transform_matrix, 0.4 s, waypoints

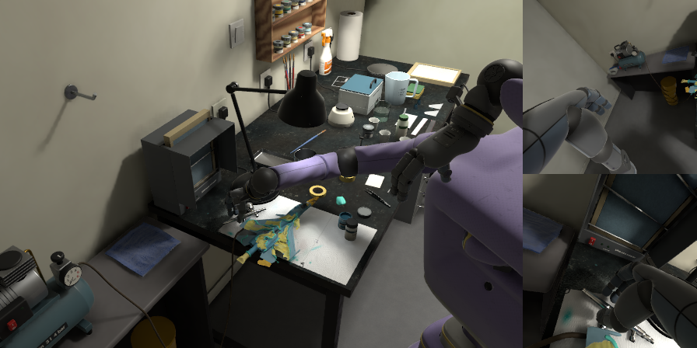R 585 -564 27, 15 2 -99, 13 -99 0, 21, tips 17 22 106, 26 58 106, 7 58 106. L 410 -55 431, 0 0 -100, -100 0 0, 83, tips 17 11 104, 26 -92 107, 7 -92 107. Camera 905 391 891, -32 -75 -58, -91 40 -2
right matrix: 0.980 0.128 0.152 0.585 0.126 -0.992 0.022 -0.564 0.154 -0.002 -0.988 0.027; gripper: 0.021; thumb: 0.017 0.022 0.106; index: 0.026 0.058 0.106; middle: 0.007 0.058 0.106
left matrix: 0.001 -1.000 -0.002 0.410 -1.000 -0.001 0.002 -0.055 -0.002 0.002 -1.000 0.431; gripper: 0.083; thumb: 0.017 0.011 0.104; index: 0.026 -0.092 0.107; middle: 0.007 -0.092 0.107

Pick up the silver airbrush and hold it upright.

right matrix: 0.980 0.128 0.152 0.585 0.126 -0.992 0.022 -0.564 0.154 -0.002 -0.988 0.013; middle: 0.007 0.058 0.107
left matrix: 0.001 -1.000 -0.001 0.410 -1.000 -0.001 0.001 -0.055 -0.001 0.001 -1.000 0.431
